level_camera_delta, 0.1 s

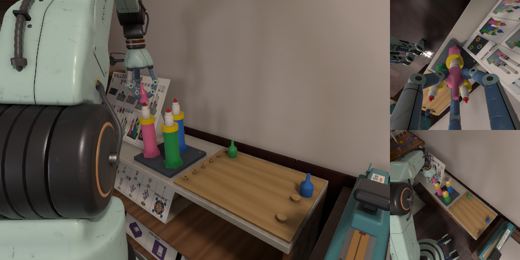R -189 199 793, 0 100 0, 56 0 83, 26, tips 0 -21 145, 19 11 146, -17 10 146. Base. Camera 448, -2 40 92, 100 5 0

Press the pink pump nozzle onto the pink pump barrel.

R500502500500500500485t500517492i477487486m523489487 B500500500
